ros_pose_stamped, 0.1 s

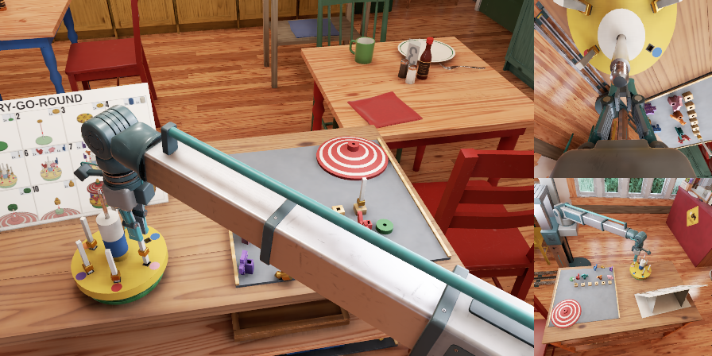R 667 -599 1005, 0 0 -100, -49 -87 0, 8. Base. Camera 526 73 1649, -13 -77 -63, -98 18 -1
pose: {position: {x: 0.6667, y: -0.5990, z: 1.0047}, orientation: {x: 0.967, y: -0.254, z: -0.002, w: 0.002}}
gripper: {position: 0.0078}
base: {forward: 0.0000, left: 0.0000, turn_left: 0.000}

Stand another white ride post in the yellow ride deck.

pose: {position: {x: 0.6667, y: -0.5990, z: 0.9967}, orientation: {x: 0.967, y: -0.253, z: -0.002, w: 0.002}}
gripper: {position: 0.0000}
base: {forward: -0.0002, left: 0.0000, turn_left: 0.000}
